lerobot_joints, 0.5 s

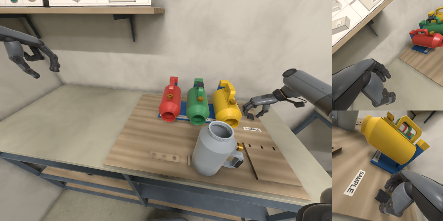R joints 56 80 -55 52 129 -81 -80, 567 -543 40, 0 0 -100, 48 88 0, 40, tips 16 18 124, 26 75 124, 6 75 125, -13 40 67. L joints 53 91 -13 101 103 -87 6, 540 364 339, 0 0 -100, -91 42 0, 39, tips 17 -19 123, 26 -74 124, 6 -75 124, -13 -40 67. Torso joints 545. Base. Head -5 41. Camera 134 -7 488, 75 -6 -66, -9 -100 0
{"right_j1.pos": 56.0, "right_j2.pos": 79.7, "right_j3.pos": -55.0, "right_j4.pos": 52.3, "right_j5.pos": 128.5, "right_j6.pos": -80.9, "right_j7.pos": -80.1, "right_grip.pos": 42, "right_thumb_x.pos": 16.4, "right_thumb_y.pos": 18.2, "right_thumb_z.pos": 123.6, "right_index_x.pos": 26.1, "right_index_y.pos": 75.0, "right_index_z.pos": 124.4, "right_middle_x.pos": 5.6, "right_middle_y.pos": 75.4, "right_middle_z.pos": 124.6, "right_ring_x.pos": -13.1, "right_ring_y.pos": 40.3, "right_ring_z.pos": 66.5, "left_j1.pos": 52.9, "left_j2.pos": 91.4, "left_j3.pos": -13.0, "left_j4.pos": 101.5, "left_j5.pos": 103.2, "left_j6.pos": -87.4, "left_j7.pos": 5.7, "left_grip.pos": 41, "left_thumb_x.pos": 16.5, "left_thumb_y.pos": -18.9, "left_thumb_z.pos": 123.1, "left_index_x.pos": 26.0, "left_index_y.pos": -74.4, "left_index_z.pos": 124.3, "left_middle_x.pos": 5.6, "left_middle_y.pos": -74.6, "left_middle_z.pos": 124.2, "left_ring_x.pos": -13.1, "left_ring_y.pos": -40.3, "left_ring_z.pos": 66.7, "t1.pos": 544.9, "forward.pos": 0.0, "left.pos": 0.0, "turn_left.pos": 0.0, "pan.pos": -4.9, "tilt.pos": 41.3}

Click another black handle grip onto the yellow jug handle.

{"right_j1.pos": 55.0, "right_j2.pos": 78.6, "right_j3.pos": -54.9, "right_j4.pos": 51.4, "right_j5.pos": 128.4, "right_j6.pos": -80.2, "right_j7.pos": -81.1, "right_grip.pos": 42, "right_thumb_x.pos": 16.3, "right_thumb_y.pos": 18.6, "right_thumb_z.pos": 123.6, "right_index_x.pos": 25.7, "right_index_y.pos": 74.9, "right_index_z.pos": 124.3, "right_middle_x.pos": 5.6, "right_middle_y.pos": 75.8, "right_middle_z.pos": 124.6, "right_ring_x.pos": -13.2, "right_ring_y.pos": 40.3, "right_ring_z.pos": 66.6, "left_j1.pos": 52.9, "left_j2.pos": 91.4, "left_j3.pos": -13.0, "left_j4.pos": 101.5, "left_j5.pos": 103.2, "left_j6.pos": -87.4, "left_j7.pos": 5.7, "left_grip.pos": 41, "left_thumb_x.pos": 16.4, "left_thumb_y.pos": -19.0, "left_thumb_z.pos": 123.1, "left_index_x.pos": 25.9, "left_index_y.pos": -74.4, "left_index_z.pos": 124.3, "left_middle_x.pos": 5.6, "left_middle_y.pos": -74.4, "left_middle_z.pos": 124.2, "left_ring_x.pos": -13.3, "left_ring_y.pos": -40.4, "left_ring_z.pos": 65.9, "t1.pos": 545.0, "forward.pos": 0.0, "left.pos": 0.0, "turn_left.pos": 0.0, "pan.pos": -4.8, "tilt.pos": 41.3}
